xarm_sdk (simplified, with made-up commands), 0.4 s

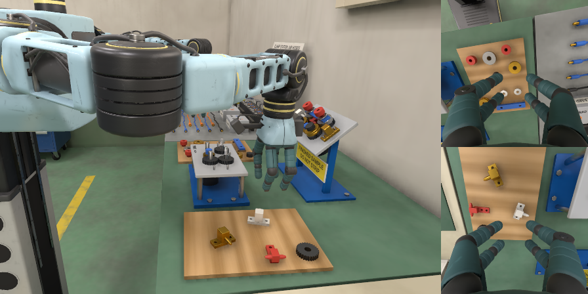R 507 -227 125, -1 1 -100, -2 100 1, 36, tips 18 -26 131, 19 26 131, -19 26 131, -19 -25 131. L 406 313 137, 0 0 -100, 16 99 0, 36, tips 19 26 131, 19 -26 131, -19 -26 131, -19 26 131. Base. Camera 308 -759 392, 16 93 -34, 99 -16 3
right.set_servo_cartesian([506.6, -227.1, 124.8, 179.4, -0.4, -179.1])
right.set_gripper_position(274)
right.move_thumb(18.3, -26.1, 130.8)
right.move_index(18.6, 26.1, 131.1)
right.move_middle(-18.6, 25.8, 131.0)
right.move_ring(-18.6, -25.5, 131.0)
left.set_servo_cartesian([405.7, 312.7, 137.2, -179.8, 0.1, 170.6])
left.set_gripper_position(273)
left.move_thumb(18.6, 25.9, 131.2)
left.move_index(18.6, -26.2, 131.1)
left.move_middle(-18.6, -26.2, 131.1)
left.move_ring(-18.6, 25.8, 131.2)
base.move(0.0, 0.0, 0.0)

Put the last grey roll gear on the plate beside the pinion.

right.set_servo_cartesian([555.0, -318.6, 65.1, 180.1, -0.1, -178.3])
right.set_gripper_position(276)
right.move_thumb(18.2, -26.2, 130.7)
right.move_index(18.6, 26.0, 131.2)
right.move_middle(-18.6, 25.1, 131.4)
right.move_ring(-18.6, -25.8, 131.0)
left.set_servo_cartesian([405.8, 312.4, 137.4, -179.9, 0.0, 170.6])
left.set_gripper_position(272)
left.move_thumb(18.6, 25.4, 131.3)
left.move_index(18.6, -25.8, 131.5)
left.move_middle(-18.6, -25.8, 131.5)
left.move_ring(-18.6, 25.8, 131.4)
base.move(-0.2, -0.1, 0.0)
